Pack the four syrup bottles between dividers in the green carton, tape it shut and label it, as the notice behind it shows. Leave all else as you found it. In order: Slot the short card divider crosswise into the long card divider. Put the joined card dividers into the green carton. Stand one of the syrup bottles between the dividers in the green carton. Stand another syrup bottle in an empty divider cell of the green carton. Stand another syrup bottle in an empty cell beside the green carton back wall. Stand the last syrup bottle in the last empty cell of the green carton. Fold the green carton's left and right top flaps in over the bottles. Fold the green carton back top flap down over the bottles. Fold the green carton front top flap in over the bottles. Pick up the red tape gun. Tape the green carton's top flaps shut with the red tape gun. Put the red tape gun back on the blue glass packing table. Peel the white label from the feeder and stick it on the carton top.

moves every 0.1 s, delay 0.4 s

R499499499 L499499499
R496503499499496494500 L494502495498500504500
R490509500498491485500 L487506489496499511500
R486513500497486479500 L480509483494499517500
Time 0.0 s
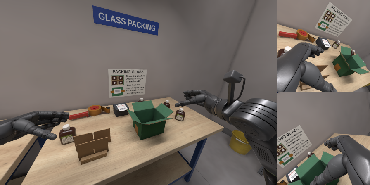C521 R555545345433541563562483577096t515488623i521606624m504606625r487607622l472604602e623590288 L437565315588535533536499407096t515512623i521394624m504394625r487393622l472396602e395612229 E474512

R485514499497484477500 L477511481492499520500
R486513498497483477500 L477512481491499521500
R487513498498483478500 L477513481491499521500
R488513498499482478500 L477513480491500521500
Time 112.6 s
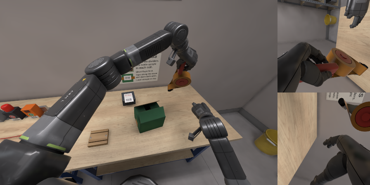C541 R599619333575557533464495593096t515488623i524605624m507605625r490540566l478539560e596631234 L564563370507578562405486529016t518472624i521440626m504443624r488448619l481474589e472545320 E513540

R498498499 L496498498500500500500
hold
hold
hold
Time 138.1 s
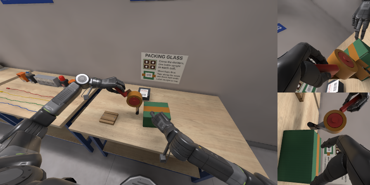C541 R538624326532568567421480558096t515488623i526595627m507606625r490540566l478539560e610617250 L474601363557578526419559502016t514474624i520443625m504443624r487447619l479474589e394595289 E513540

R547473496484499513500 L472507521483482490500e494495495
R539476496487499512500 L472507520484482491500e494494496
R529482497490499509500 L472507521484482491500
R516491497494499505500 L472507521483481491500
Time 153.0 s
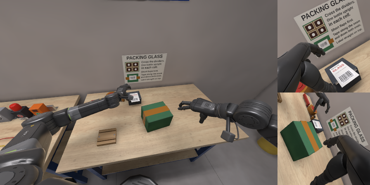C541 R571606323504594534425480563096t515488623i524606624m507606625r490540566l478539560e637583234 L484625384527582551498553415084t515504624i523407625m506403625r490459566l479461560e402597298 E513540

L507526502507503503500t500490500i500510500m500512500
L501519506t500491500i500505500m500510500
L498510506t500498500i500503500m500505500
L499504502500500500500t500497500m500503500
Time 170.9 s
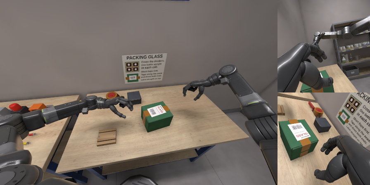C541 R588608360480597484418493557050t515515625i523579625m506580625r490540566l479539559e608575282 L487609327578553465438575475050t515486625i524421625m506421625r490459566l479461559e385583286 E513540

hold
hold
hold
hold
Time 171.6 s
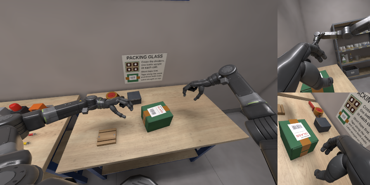C541 R588608360481597484418493557050t515515625i523579625m506580625r490540566l479539559e608575282 L487609327578553465438575475050t515486625i524421625m506421625r490459566l479461559e385583286 E513540

done
